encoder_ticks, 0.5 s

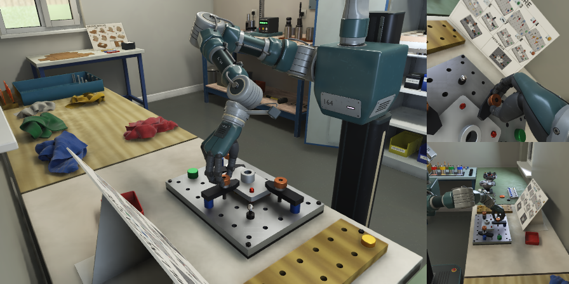R joints 115 32 -121 116 62 -57 85, 530 -20 64, 0 -1 -100, 98 19 0, 24, tips 14 27 124, 24 65 125, 7 65 125, -10 41 57, -21 41 51. Torso joints 594. Base. Camera 965 540 484, -54 -74 -41, -80 60 -4
3356,2412,674,3367,2748,1401,3015,24,14,27,124,24,65,125,7,65,125,-10,41,57,-21,41,51,594,0,0,2048

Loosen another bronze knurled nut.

3345,2488,658,3281,3103,1677,2219,9,17,54,114,22,51,121,6,51,119,-10,42,56,-21,41,51,595,0,0,2048
